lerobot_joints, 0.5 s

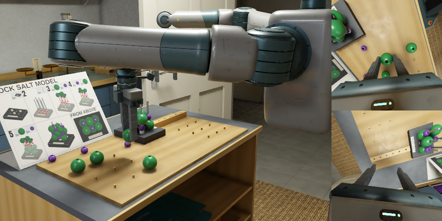R joints 99 30 -98 67 -82 91 -119, 750 -259 215, 0 0 -100, 42 91 0, 80. L joints 96 35 -106 107 -89 77 -37, 580 158 102, 0 0 -100, -95 32 0, 46. Torso joints 753. Base. Camera -219 942 502, 61 -75 -27, -78 -63 -2
{"right_j1.pos": 99.5, "right_j2.pos": 30.5, "right_j3.pos": -97.5, "right_j4.pos": 66.5, "right_j5.pos": -81.6, "right_j6.pos": 90.5, "right_j7.pos": -119.3, "right_grip.pos": 63, "left_j1.pos": 96.3, "left_j2.pos": 34.8, "left_j3.pos": -106.0, "left_j4.pos": 107.0, "left_j5.pos": -88.9, "left_j6.pos": 76.5, "left_j7.pos": -37.2, "left_grip.pos": 36, "t1.pos": 753.4, "forward.pos": 0.0, "left.pos": 0.0, "turn_left.pos": 0.0}

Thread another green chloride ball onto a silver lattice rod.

{"right_j1.pos": 99.5, "right_j2.pos": 30.5, "right_j3.pos": -97.5, "right_j4.pos": 66.6, "right_j5.pos": -81.6, "right_j6.pos": 90.5, "right_j7.pos": -119.3, "right_grip.pos": 62, "left_j1.pos": 98.6, "left_j2.pos": 20.7, "left_j3.pos": -100.7, "left_j4.pos": 84.9, "left_j5.pos": -81.4, "left_j6.pos": 83.0, "left_j7.pos": -59.7, "left_grip.pos": 33, "t1.pos": 753.4, "forward.pos": 0.0, "left.pos": 0.0, "turn_left.pos": 0.0}
